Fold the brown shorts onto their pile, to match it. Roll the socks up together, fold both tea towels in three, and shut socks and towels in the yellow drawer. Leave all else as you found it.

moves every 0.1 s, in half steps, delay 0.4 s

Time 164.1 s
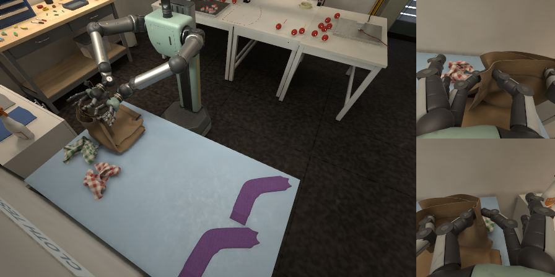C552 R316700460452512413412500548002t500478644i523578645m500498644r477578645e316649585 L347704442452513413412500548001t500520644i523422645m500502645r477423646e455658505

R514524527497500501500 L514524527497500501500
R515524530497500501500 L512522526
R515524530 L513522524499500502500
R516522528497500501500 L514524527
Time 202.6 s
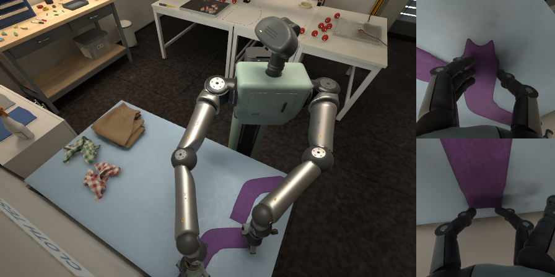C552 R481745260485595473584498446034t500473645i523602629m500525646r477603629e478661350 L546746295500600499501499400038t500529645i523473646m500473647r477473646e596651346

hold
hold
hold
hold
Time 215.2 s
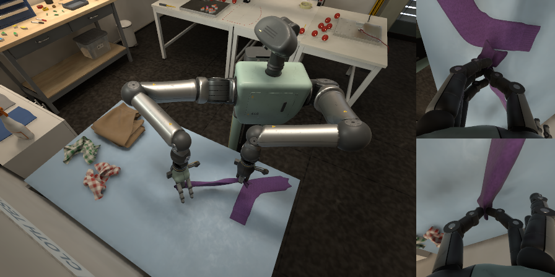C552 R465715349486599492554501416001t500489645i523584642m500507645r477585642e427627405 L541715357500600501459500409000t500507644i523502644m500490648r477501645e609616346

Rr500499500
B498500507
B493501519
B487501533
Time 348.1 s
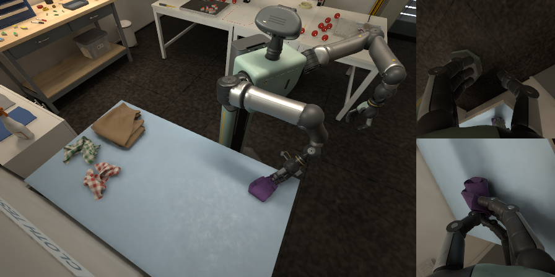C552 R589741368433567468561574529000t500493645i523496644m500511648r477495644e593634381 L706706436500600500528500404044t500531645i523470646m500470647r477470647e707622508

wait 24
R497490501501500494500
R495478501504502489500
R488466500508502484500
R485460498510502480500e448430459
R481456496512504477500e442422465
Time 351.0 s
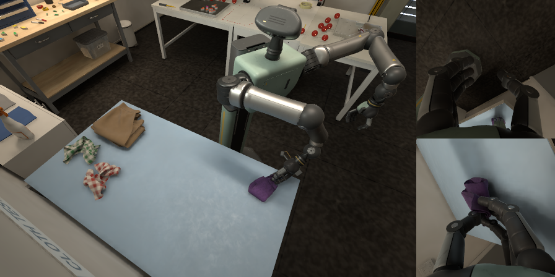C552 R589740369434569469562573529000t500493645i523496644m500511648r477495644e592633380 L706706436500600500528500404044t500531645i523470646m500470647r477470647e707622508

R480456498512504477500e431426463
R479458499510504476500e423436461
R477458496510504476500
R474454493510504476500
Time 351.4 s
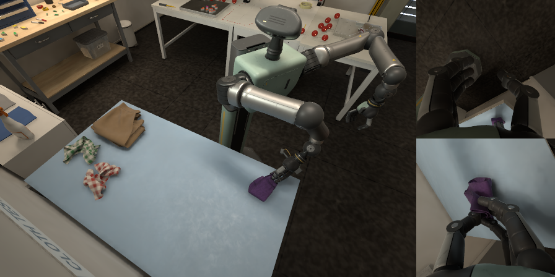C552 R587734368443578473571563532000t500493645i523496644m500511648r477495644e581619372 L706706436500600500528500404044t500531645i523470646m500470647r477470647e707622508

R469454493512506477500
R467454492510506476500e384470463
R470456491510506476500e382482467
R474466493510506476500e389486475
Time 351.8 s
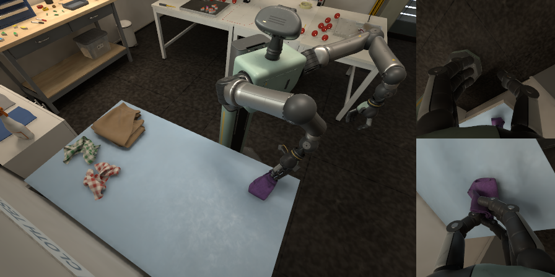C552 R583724367458589481582546534000t500493645i523496644m500511648r477495644e562605363 L706706436500600500528500404044t500531645i523470646m500470647r477470647e707622508

R483478497509504477500e410492486
R500488504504504489500
R518494513501504498500
R526498515500504504500
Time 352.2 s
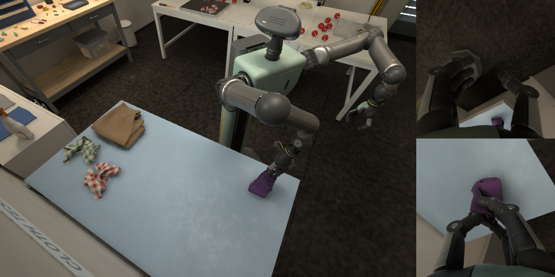C552 R577714366476597491591525533000t500493645i523496644m500511648r477495644e537600356 L706706436500600500528500404044t500531645i523470646m500470647r477470647e707622508

R523500516
R510500511
hold
hold
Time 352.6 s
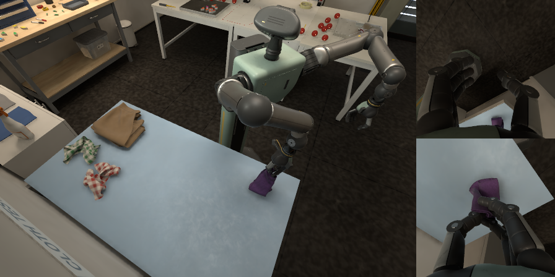C552 R579713367481598493593520531000t500493645i523496644m500511648r477495644e535600356 L706706436500600500528500404044t500531645i523470646m500470647r477470647e707622508

hold
hold
hold
hold
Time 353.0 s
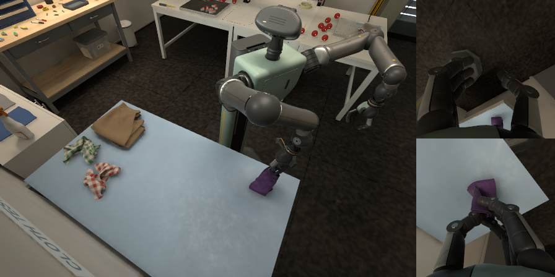C552 R582713369480598493593522531000t500493645i523496644m500511648r477495644e538600356 L706706436500600500528500404044t500531645i523470646m500470647r477470647e707622508

hold
hold
hold
hold
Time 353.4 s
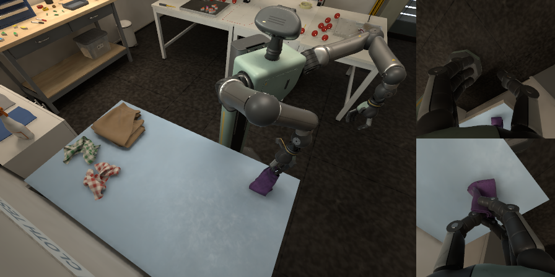C552 R582713369480598493593521531000t500493645i523496644m500511648r477495644e538600356 L706706436500600500528500404044t500531645i523470646m500470647r477470647e707622508

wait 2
R506504506498500503500
R514512511496498507500
R521518515497496510500
R525522517496496511500
R525528517494498513500
R523530516494498513500
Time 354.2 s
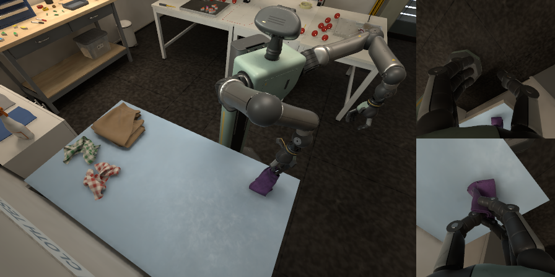C552 R584715370476597491592525531000t500493645i523496644m500511648r477495644e542601357 L706706436500600500528500404044t500531645i523470646m500470647r477470647e707622508

R520530517494498513500e575524527
R521532515494498513500
R520536514494498513500
R516538512496498511500
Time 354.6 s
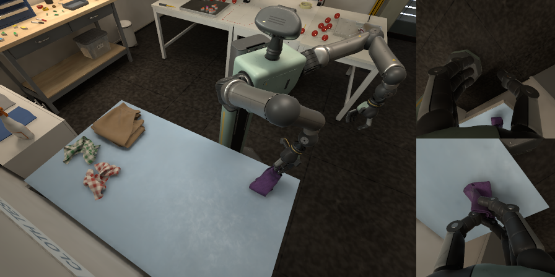C552 R590721373467593488588535532000t500493645i523496644m500511648r477495644e558605361 L706706436500600500528500404044t500531645i523470646m500470647r477470647e707622508

R509538508496498511500
R506538506494498513500
R503540507494498513500
R501542505496500511500
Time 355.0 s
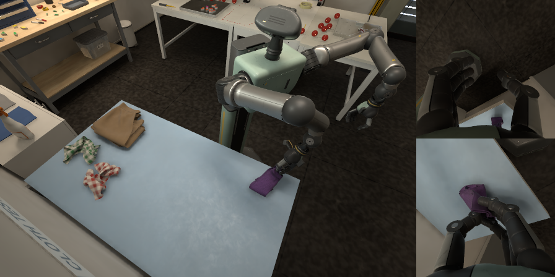C552 R594729376458589484583545532000t500493645i523496644m500511648r477495644e573612366 L706706436500600500528500404044t500531645i523470646m500470647r477470647e707622508

R498542503494500510500
R496538500495500509500e534538525
R492530498496500507500
R489520498498500503500
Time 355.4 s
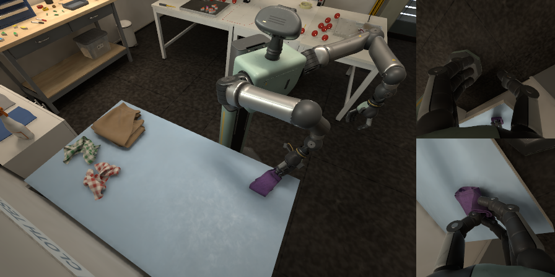C552 R595737377450585481579553531000t500493645i523496644m500511648r477495644e583622372 L706706436500600500528500404044t500531645i523470646m500470647r477470647e707622508

R493510500499500502500
R496502500
hold
hold
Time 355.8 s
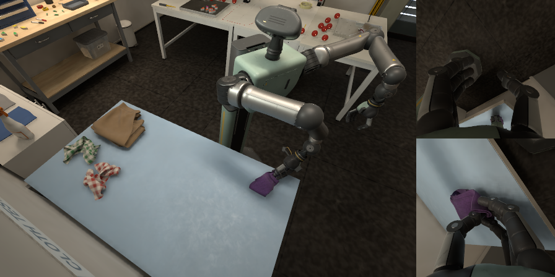C552 R593744377445581479576559529000t500493645i523496644m500511648r477495644e588629375 L706706436500600500528500404044t500531645i523470646m500470647r477470647e707622508

R496496500t500508496
R494494499t500502497i500506501m500494497r500506501
R491494499t500492499i500517502m500503498r500517502
R491496499t500485500i500523502m500510498r500518501
R491496499t500484501i500520502m500511499r500521502
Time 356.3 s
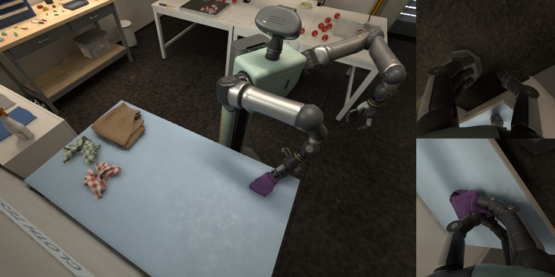C552 R593744377445581478576559529000t500493645i523496644m500511648r477495644e588629375 L706706436500600500528500404044t500531645i523470646m500470647r477470647e707622508

R494494499t500489501
R494494499
R491494499m500501500
Rr500501500
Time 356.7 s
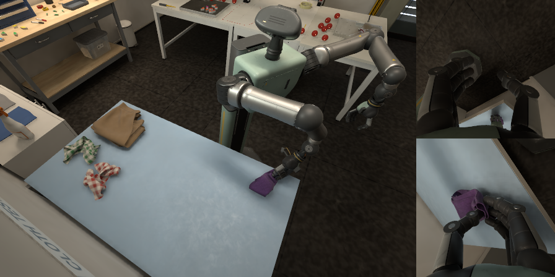C552 R592744376445581478576559529013t500485644i523512646m500515646r477510645e587628374 L706706436500600500528500404044t500531645i523470646m500470647r477470647e707622508

hold
hold
R509498505501500498500t500497500i500504500m500503500r500504500
R518498509503500495500t500494500i500507500m500506500r500507500
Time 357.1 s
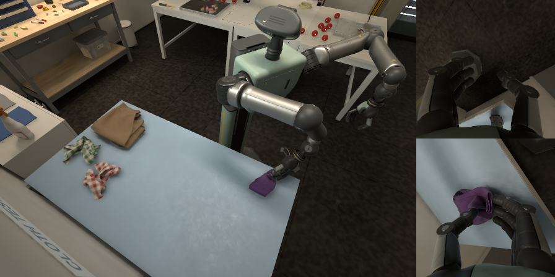C552 R591743376445581478576559529026t500477645i523521647m500521646r477521647e586627373 L706706436500600500528500404044t500531645i523470646m500470647r477470647e707622508

R523494512505498491500t500494500
R522490511506498487500
R515480507508498479500
R509470505510496476500
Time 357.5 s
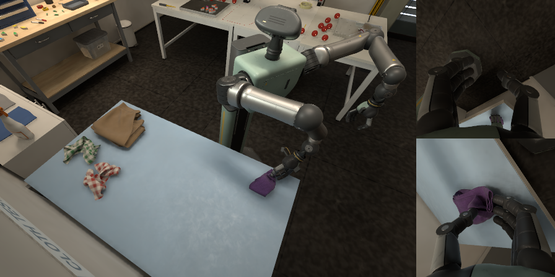C552 R593742377447582479576557529031t500475645i523524647m500524646r477524647e586627374 L706706436500600500528500404044t500531645i523470646m500470647r477470647e707622508

R502468504511496478500
R498474503507498485500
R497484501502498492500
R499494502
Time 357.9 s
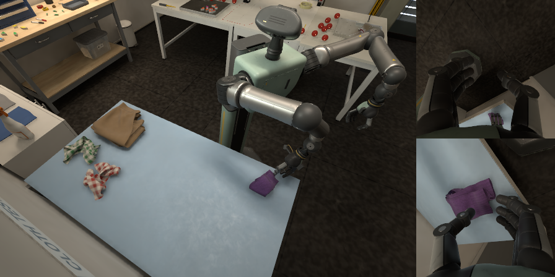C552 R598738378461590484583543535039t500471645i523528647m500527646r477528647e580621369 L706706436500600500528500404044t500531645i523470646m500470647r477470647e707622508

hold
hold
hold
hold
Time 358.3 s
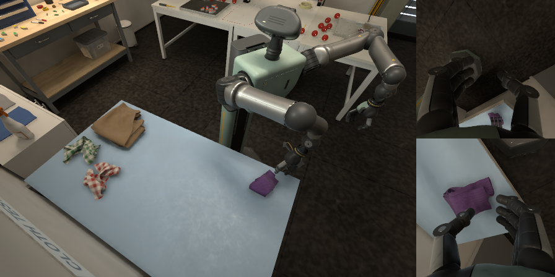C552 R598735378466593485585538537039t500471645i523528647m500527646r477528647e574617365 L706706436500600500528500404044t500531645i523470646m500470647r477470647e707622508

R496500500
hold
hold
hold
R489490496503498495500t500496500i500504500m500504500r500503500e480486490
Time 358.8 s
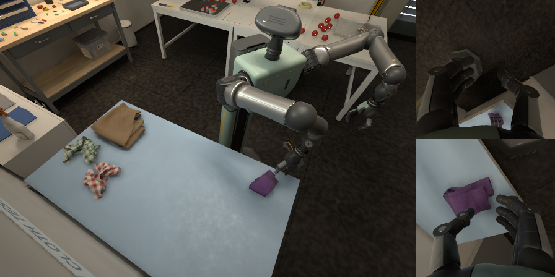C552 R598735378465593485585538537039t500471645i523528647m500527646r477528647e574617365 L706706436500600500528500404044t500531645i523470646m500470647r477470647e707622508

R479482488504494489500t500493500i500507500m500507500r500507500e457472479
R470476477508492484500t500490500i500510500m500510500r500510500e431466468
R464474474510490480500t500488500i500511500m500511500r500511500
R462480475511490478500t500488500i500512500m500512500r500512500
R460488474510490480500t500487500i500512500m500512500r500512500
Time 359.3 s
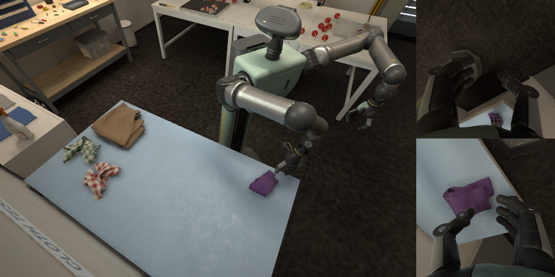C552 R596733377469594486586534539044t500468645i523531647m500530646r477530647e569614363 L706706436500600500528500404044t500531645i523470646m500470647r477470647e707622508

R459494475507490488500t500487500i500512500m500512500r500512500
R459498475504492493500t500487500i500512500m500512500r500512500e431508475
R458500477503494495500t500487500i500512500m500512500r500512500e428522473
R458500477503494495500t500487500i500512500m500512500r500512500e420526473
